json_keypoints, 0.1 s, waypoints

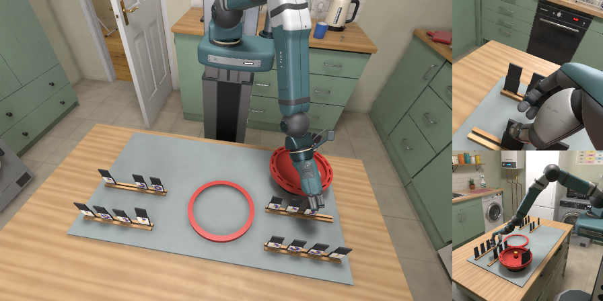R 614 369 924, 1 46 -89, 100 -1 0, 18, tips 15 30 124, 21 63 125, 4 63 125. Base. Camera 1002 129 1479, -69 -7 -72, -15 99 5
{"arm": {"points": [613.1, 314.0, 1030.4, 594.7, 369.0, 923.6, 632.8, 368.7, 923.7], "thumb": [15.1, 30.2, 124.4], "index": [21.0, 63.3, 125.1], "middle": [3.9, 63.3, 124.9]}, "base": [0.0, 0.0, 0.000]}

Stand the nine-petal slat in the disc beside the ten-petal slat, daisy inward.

{"arm": {"points": [612.8, 315.3, 1013.2, 597.4, 370.1, 906.4, 630.1, 369.9, 906.5], "thumb": [15.1, 36.2, 124.4], "index": [21.0, 59.3, 125.1], "middle": [3.9, 59.3, 124.9]}, "base": [0.2, 0.0, 0.000]}
